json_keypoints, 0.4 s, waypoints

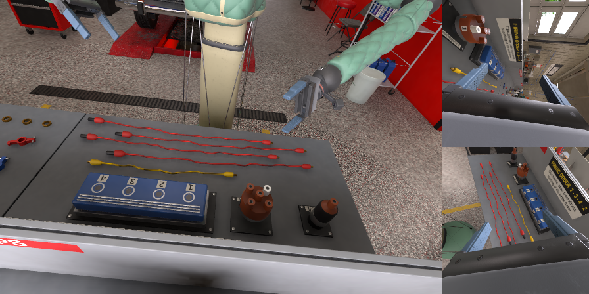R 674 -171 386, 21 73 -65, 94 2 33, 110. L 684 401 285, 86 -47 -20, 9 -25 96, 110. Base. Camera 1222 322 642, -68 -13 -72, -28 96 10
{"right": {"points": [647.7, -259.3, 463.4, 612.2, -172.4, 364.3, 734.8, -170.4, 407.4]}, "left": {"points": [581.1, 457.6, 309.4, 689.7, 384.4, 347.9, 678.4, 417.3, 222.6]}, "base": [0.0, 0.0, 0.000]}

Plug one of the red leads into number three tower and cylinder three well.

{"right": {"points": [647.6, -259.5, 463.4, 612.1, -172.5, 364.4, 734.7, -170.5, 407.5]}, "left": {"points": [615.2, 459.7, 257.3, 746.7, 439.6, 287.5, 711.3, 440.6, 162.4]}, "base": [-0.1, 0.2, 0.000]}
